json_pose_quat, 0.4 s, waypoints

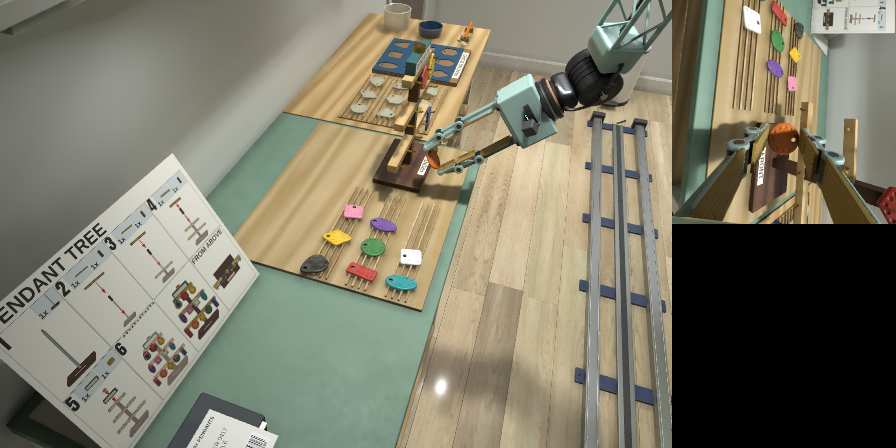R 809 -296 971, 71 35 -61, 63 7 77, 52. Base. Camera 479 644 1656, 40 -61 -68, -84 -55 0
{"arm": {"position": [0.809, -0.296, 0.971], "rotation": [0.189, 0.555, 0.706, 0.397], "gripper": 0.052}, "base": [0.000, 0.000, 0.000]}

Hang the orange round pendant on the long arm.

{"arm": {"position": [0.827, -0.299, 0.962], "rotation": [0.282, 0.498, 0.678, 0.461], "gripper": 0.049}}
